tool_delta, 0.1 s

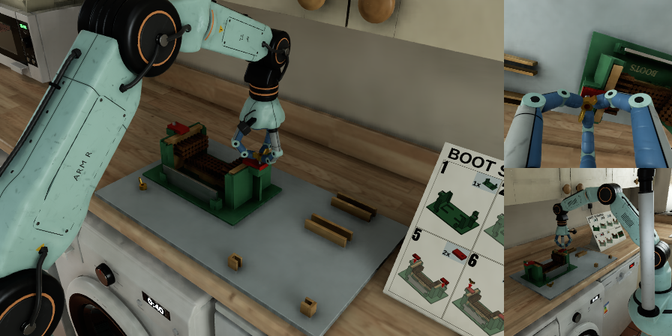R 29 526 873, -2 100 -1, -57 0 82, 14, tips 0 -17 132, 13 8 131, -12 7 131. Base. Camera 658, 1 53 85, 100 -2 0

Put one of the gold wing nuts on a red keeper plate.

R499499503499500500486t500503499i497498498m503498499
